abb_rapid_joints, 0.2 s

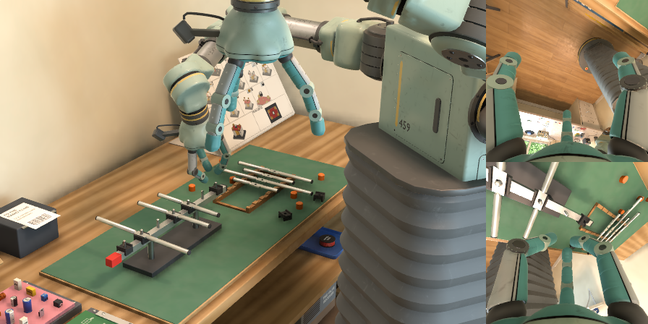R joints 92 68 -106 114 -132 119 -29, 349 -418 170, -29 -20 -94, -77 -53 35, 20, tips 0 -27 147, 12 7 147, -12 7 147. L joints 132 29 -109 67 -108 136 -103, 525 226 535, 0 0 -100, 0 -100 0, 142, tips 0 82 147, 71 -41 147, -71 -41 147. Torso joints 487. Base. Camera 911 1122 906, -35 -85 -40, -92 38 1
T_ROB_R: MoveAbsJ [92.1,68.2,-106.0,114.0,-131.8,119.3,-28.9], vmax, fine, tool0;
T_ROB_R: g_MoveTo 20.2;
T_ROB_R: Set_thumb [0.0,-26.6,146.7];
T_ROB_R: Set_index [11.9,7.1,146.6];
T_ROB_R: Set_middle [-11.9,7.1,146.6];
T_ROB_L: MoveAbsJ [131.9,28.6,-108.6,67.2,-108.4,135.6,-103.4], vmax, fine, tool0;
T_ROB_L: g_MoveTo 142.1;
T_ROB_L: Set_thumb [0.0,82.0,146.6];
T_ROB_L: Set_index [71.1,-41.0,146.5];
T_ROB_L: Set_middle [-71.1,-41.0,146.5];
Set_torso [486.9];
Set_base [0.0,0.0,0.0];

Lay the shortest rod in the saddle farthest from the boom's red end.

T_ROB_R: MoveAbsJ [91.8,81.2,-108.5,121.8,-135.9,117.2,-32.5], vmax, fine, tool0;
T_ROB_R: g_MoveTo 20.1;
T_ROB_R: Set_thumb [0.0,-26.0,146.8];
T_ROB_R: Set_index [11.8,6.8,146.6];
T_ROB_R: Set_middle [-11.7,6.9,146.6];
T_ROB_L: MoveAbsJ [131.8,28.5,-108.6,67.0,-108.4,135.6,-103.6], vmax, fine, tool0;
Set_base [-0.2,0.0,0.0];
